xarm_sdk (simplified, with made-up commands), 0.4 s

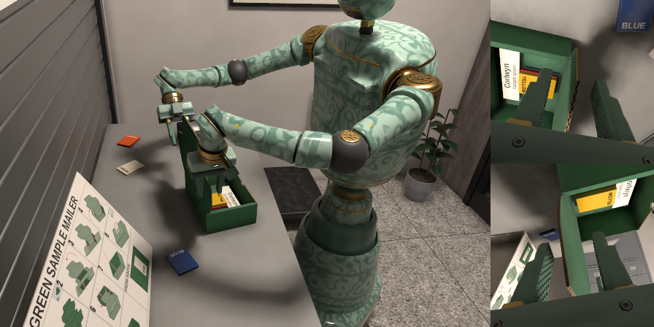R 582 -154 166, -2 71 -70, -100 -1 1, 40. L 583 151 185, 0 -18 -98, 100 0 0, 40. Base. Camera 826 941 790, -33 -78 -53, -93 37 5
right.set_servo_cartesian([581.6, -154.2, 166.0, 179.0, 45.3, -90.1])
right.set_gripper_position(310)
left.set_servo_cartesian([583.4, 151.1, 184.7, -179.9, 10.5, 90.1])
left.set_gripper_position(310)
base.move(0.0, 0.0, 0.0)

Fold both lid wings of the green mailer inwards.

right.set_servo_cartesian([581.8, -155.0, 165.5, 178.9, 45.3, -90.1])
left.set_servo_cartesian([583.5, 151.1, 184.8, -179.9, 10.5, 90.1])
base.move(0.0, 0.1, 0.0)
